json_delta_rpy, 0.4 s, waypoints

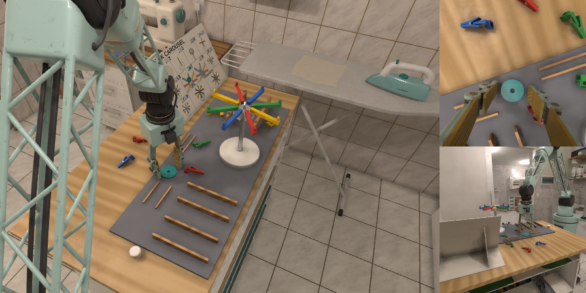R 725 85 881, -1 0 -100, 79 -62 0, 74. Base. Camera 70 -247 1726, 68 15 -72, 24 -97 3

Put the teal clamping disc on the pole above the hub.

{"arm": {"position": {"x": 0.1, "y": 0.1, "z": -5.2}, "rotation": {"roll": 0.0, "pitch": -0.3, "yaw": 0.0}, "grip": 0.19}, "base": {"forward": 0.1, "left": -0.1, "turn_left": 0.0}}
